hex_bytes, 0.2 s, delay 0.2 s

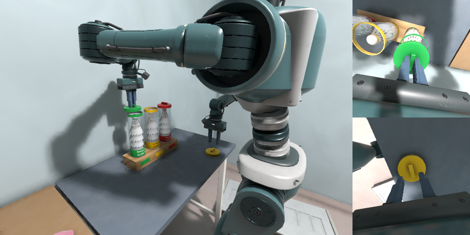R 208 385 818, -1 100 -1, -78 0 63, 34. L -206 156 733, -1 100 0, -61 0 -79, 9. Base. Camera 461, 0 29 96, 100 0 0

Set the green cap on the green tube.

800800800800800800B0581C7FE82C800800800F1B800800800
